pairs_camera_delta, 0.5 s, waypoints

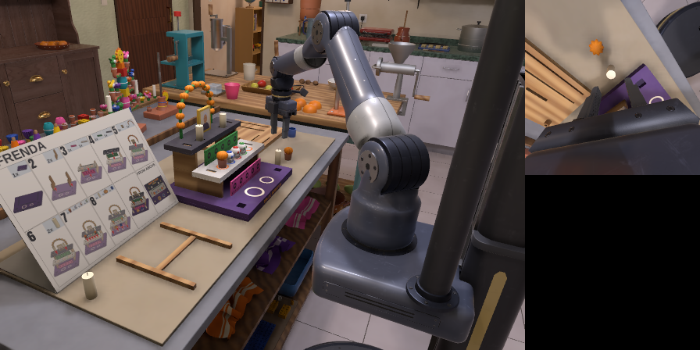R 59 -148 1364, -3 90 43, 63 35 -69, 46. Base. Camera 595, 4 -90 -44

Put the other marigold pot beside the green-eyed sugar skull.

position x=+39 y=+20 z=+70 rotation rx=+0.3 ry=+2.8 rz=+1.8 | base forward=+0 left=+0 turn_left=+0.0
